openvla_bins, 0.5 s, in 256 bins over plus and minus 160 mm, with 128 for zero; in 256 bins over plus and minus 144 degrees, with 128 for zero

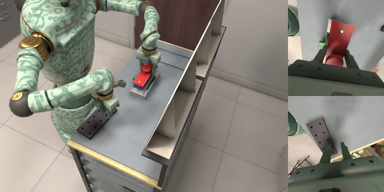R -159 71 1040, -4 63 77, 77 52 -38, 30. L 19 -135 1244, -4 63 77, 91 35 -24, 55. Base. Camera 984, 4 -63 -77

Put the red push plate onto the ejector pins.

128 128 128 128 128 128 70 128 132 133 128 128 128 153 128 128 128
